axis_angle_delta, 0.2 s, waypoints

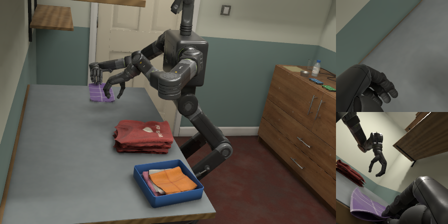R 424 -277 18, -1 83 -56, 0 56 83, 0, tips 15 39 126, 22 51 126, 4 51 126, -13 47 122, -27 49 110. L 387 166 119, 7 -1 -100, -98 17 -7, 31, tips 15 -24 124, 21 -69 125, 4 -69 125, -13 -70 122, -28 -72 109. Base. Camera 593 1815 784, -26 -88 -40, -96 23 13

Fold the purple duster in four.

right position: 0.0 0.1 0.0; thumb: 0.3 2.6 -1.0; index: -0.3 -1.5 -0.6; middle: 0.0 -0.7 -0.4; ring: 0.0 0.1 0.0; little: 0.0 0.1 0.0
left position: 0.1 -0.1 0.0; rotation: 0.32 0.32 0.89 0.2; gripper: 3.1; thumb: 0.0 -0.1 0.0; index: 0.0 0.0 0.0; middle: 0.0 0.0 0.0; ring: 0.0 0.1 0.0; little: 0.0 0.0 0.0
base: 0.0 0.0 0.0
